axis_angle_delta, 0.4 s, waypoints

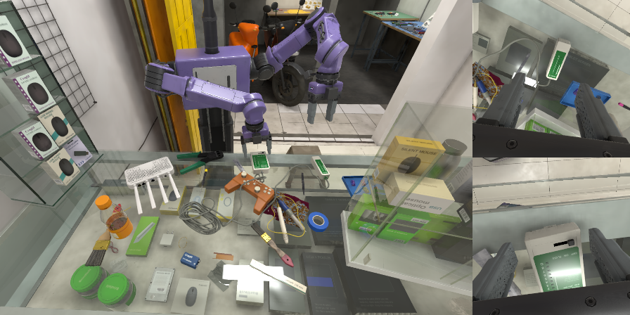R 476 118 1036, 2 12 -99, 11 99 13, 86. L 530 320 1203, 18 0 -98, -4 100 0, 60. Base. Camera 1117 -86 1608, -73 13 -67, 19 98 -1

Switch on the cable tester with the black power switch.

right position: -0.2 0.0 0.0; rotation: 0.98 0.08 0.17 1.0; gripper: 5.8
left position: 0.0 0.0 0.0; rotation: 0.93 -0.37 0.04 0.2
base: 0.0 0.0 0.0
